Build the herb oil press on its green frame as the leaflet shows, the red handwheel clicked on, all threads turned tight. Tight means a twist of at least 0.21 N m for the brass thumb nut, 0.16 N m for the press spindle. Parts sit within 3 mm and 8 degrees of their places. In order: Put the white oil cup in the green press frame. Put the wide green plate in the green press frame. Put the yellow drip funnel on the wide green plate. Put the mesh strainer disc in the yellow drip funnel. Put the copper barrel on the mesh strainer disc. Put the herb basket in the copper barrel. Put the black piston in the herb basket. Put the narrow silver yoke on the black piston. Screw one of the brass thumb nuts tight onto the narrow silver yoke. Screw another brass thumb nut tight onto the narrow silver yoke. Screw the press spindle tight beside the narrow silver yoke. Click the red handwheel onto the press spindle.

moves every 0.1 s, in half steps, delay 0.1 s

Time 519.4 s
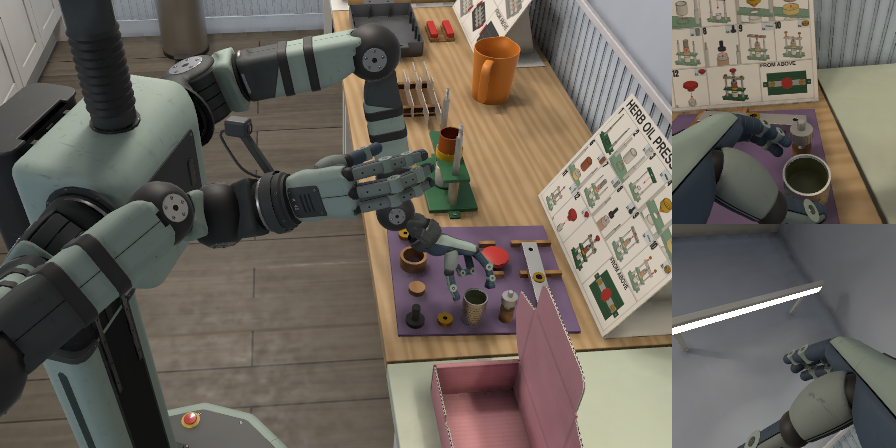C541 R516609400587490549541458419080t513490603i518589604m503590605r489590602e423621342 L562741478528572437409500458058t513496605i520425605m505425605r492466556e514641515

hold
hold
Li500501500m500502500
Lt500497500i500504500m500505500
hold
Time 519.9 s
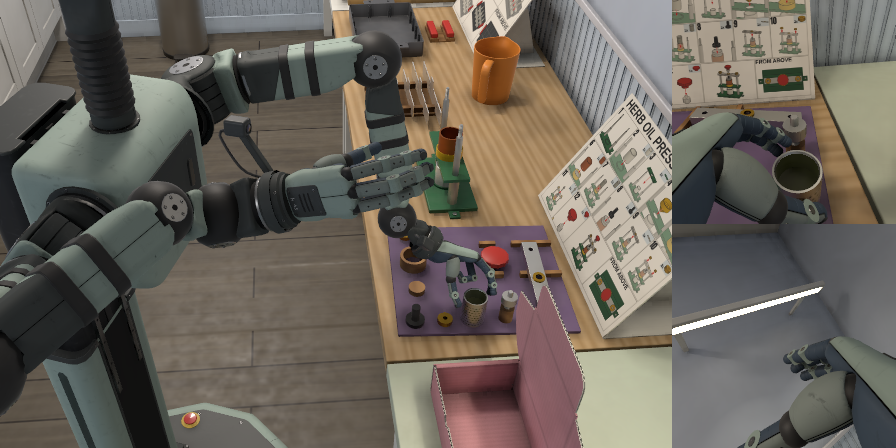C541 R516609400587490549541458419080t513490603i518589604m503590605r489590602e423621342 L562742477528573437409500458058t513496605i520425605m505426605r492466556e514641515

Li500504500m500505500
Lt500497500i500505500m500505500
Lt500497500m500505500
Lt500497500i500505500m500505500
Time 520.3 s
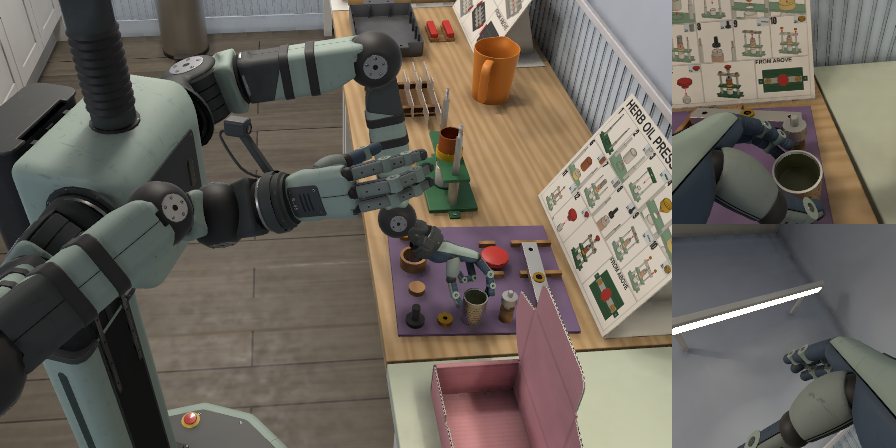C541 R516609400587490549541458419080t513490603i518589604m503590605r489590602e423621342 L562742477528573437409500458048t513492605i520431605m505432605r492466556e514641515

Lt500497500i500505500m500505500
Lt500496500i500505500m500505500
Li500505500m500505500
L497500501t500501500i500503500m500499500
